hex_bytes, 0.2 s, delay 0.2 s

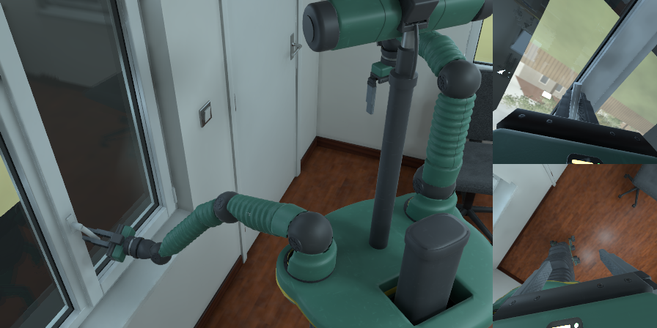R 385 869 1381, 0 100 0, 89 0 45, 110. L -586 1220 1212, -95 -5 31, -31 37 -88, 18. Base. Camera 2314, -3 62 79, 100 5 0

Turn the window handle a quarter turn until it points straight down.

8008008008008008000008008917FF8307D09BFFFF800800800
